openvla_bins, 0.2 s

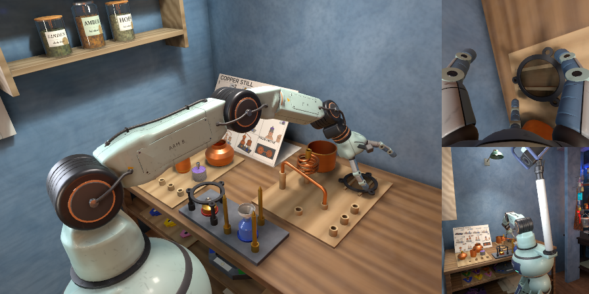R 488 66 1054, 70 65 29, -71 57 41, 140, tips 0 -78 147, 67 39 147, -68 39 147. Base. Camera 1472, -8 -87 -49

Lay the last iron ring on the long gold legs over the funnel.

128 130 128 128 128 128 251 128 128 128 128 128 128 128 128 128 128 128 128
